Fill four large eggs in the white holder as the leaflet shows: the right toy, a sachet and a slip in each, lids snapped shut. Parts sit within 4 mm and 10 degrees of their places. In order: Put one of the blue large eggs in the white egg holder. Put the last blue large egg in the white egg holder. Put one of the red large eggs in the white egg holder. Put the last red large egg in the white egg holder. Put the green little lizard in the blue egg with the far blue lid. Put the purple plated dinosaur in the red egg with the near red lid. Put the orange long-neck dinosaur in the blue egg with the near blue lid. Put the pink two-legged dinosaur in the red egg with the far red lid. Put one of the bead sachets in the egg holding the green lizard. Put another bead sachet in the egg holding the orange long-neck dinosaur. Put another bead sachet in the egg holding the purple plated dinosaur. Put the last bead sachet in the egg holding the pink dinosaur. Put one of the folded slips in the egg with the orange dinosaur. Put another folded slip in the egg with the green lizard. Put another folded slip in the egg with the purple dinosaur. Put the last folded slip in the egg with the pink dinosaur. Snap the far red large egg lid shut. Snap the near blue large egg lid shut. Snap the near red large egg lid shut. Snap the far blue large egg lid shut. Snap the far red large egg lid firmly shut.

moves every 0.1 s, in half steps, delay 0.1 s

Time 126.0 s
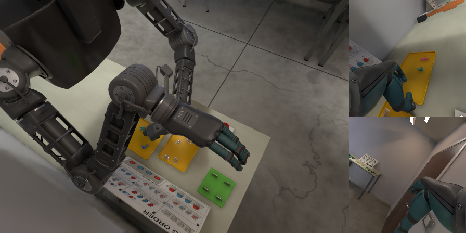C563 R518618292542587474574450454096t515488623i521606624m504606625r487607622e431662292 L462738351499600509598499519018t516476607i517430608m507456574r490460566e498680436

L464510494492522499500
L482506497
hold
hold
hold
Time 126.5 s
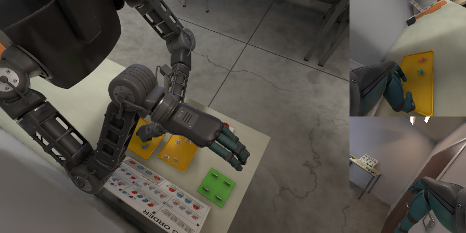C563 R518618292542587474574450454096t515488623i521606624m504606625r487607622e431662292 L456740349500600504600499506018t516476607i517430608m507456574r490460566e496681432

hold
B496500500
L500500500 B484499500
B467499501
B454500501
B449500501
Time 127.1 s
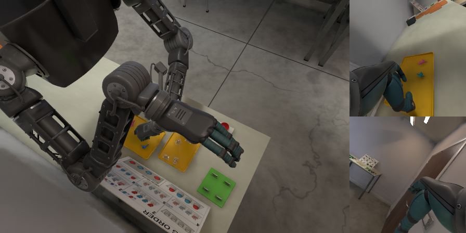C563 R513617295542587474574450454096t515488623i521606624m504606625r487607622e425662295 L451740352500600504600499506018t516476607i517430608m507456574r490460566e490681435

B452500501
B463500501
B480499500
hold
hold
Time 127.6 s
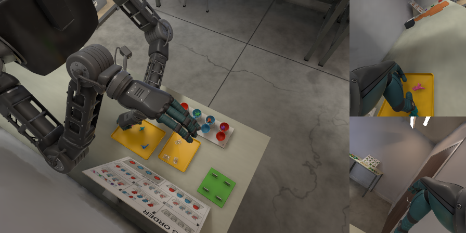C563 R493618308542587474574451454096t515488623i521606624m504606625r487607622e407662306 L431740365500600505600500507018t516476607i517430608m507456574r490460566e472681447

hold
hold
hold
hold
hold
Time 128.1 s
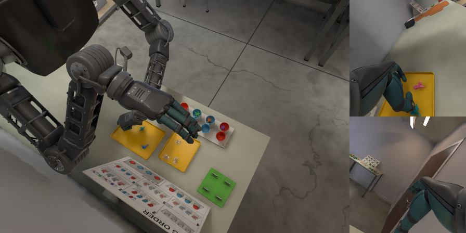C563 R494618307542587474574450454096t515488623i521606624m504606625r487607622e407662306 L433740364500600505600500507018t516476607i517430608m507456574r490460566e472681447

hold
hold
hold
L495508512t500499499i500501499
L492518524t501497499i501503499m500500499r500500498
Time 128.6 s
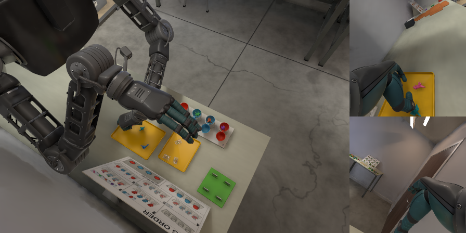C563 R494618307542587474574450454096t515488623i521606624m504606625r487607622e407662306 L433740364500600504600499507018t516476607i517430608m507456574r490460566e472681447

L490530525500502500500t500499500i500501500m499500500r499500500
L493536518t500498500i500502500m500500499r500500499
L495532510m500500497r500500498
L500526506t500498499r501500497
L500518502t500501500i500500501m500500502r500500502
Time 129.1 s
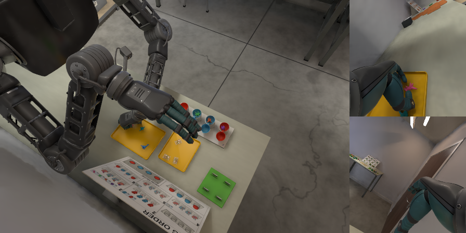C563 R494618307542587474574450454096t515488623i521606624m504606625r487607622e407662306 L431748369500600504600499506014t517473606i517432607m506456572r490460564e471682450

L500512500r500500503
hold
L500502500i500499500
Lt501495500i500505500
hold
hold
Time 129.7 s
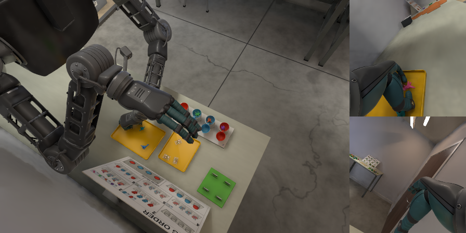C563 R494618307542587474574450454096t515488623i521606624m504606625r487607622e407662306 L431750369500600504600500506014t517474606i517433607m506456574r490460566e470683450

Li500504500
Lt500498500i500504500
Li500504500
Lt500497500i500504501
Lt500497500i500504501
